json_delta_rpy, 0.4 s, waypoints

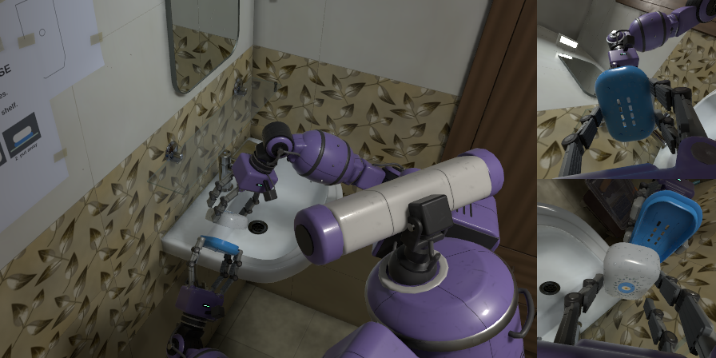R 548 -305 1015, 39 25 -89, 63 63 46, 77. L 528 -200 978, 8 -80 59, -71 -46 -53, 82. Camera 83 570 1960, 29 -71 -64, -91 -42 5

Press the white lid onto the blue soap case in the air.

{"right": {"position": {"x": -11.8, "y": 38.4, "z": 10.4}, "rotation": {"roll": 10.6, "pitch": 6.0, "yaw": -4.9}, "grip": 0.43}, "left": {"position": {"x": 3.1, "y": -13.3, "z": 3.6}, "rotation": {"roll": -2.2, "pitch": 2.7, "yaw": 0.5}, "grip": 0.43}}
